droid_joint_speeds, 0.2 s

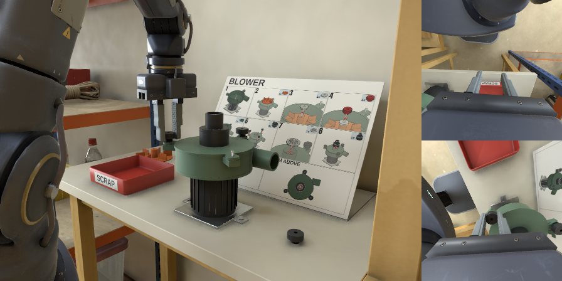R joints -41 30 -13 96 -12 65 137, 420 -32 161, 0 0 -100, 98 -19 0, 25. L joints -19 -8 9 129 -18 70 35, 255 163 180, 0 0 -100, 0 100 0, 42. Torso joints 452. Base. Camera -8 -564 304, 70 68 -23, 69 -72 0

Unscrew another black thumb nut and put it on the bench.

[0.32, -0.03, 0.44, 0.00, -0.22, 0.04, -1.91, 1.00, 0.00, 0.00, 0.00, 0.00, 0.00, 0.00, 0.00, 0.62, 0.000, 0.000, 0.000, 0.00]
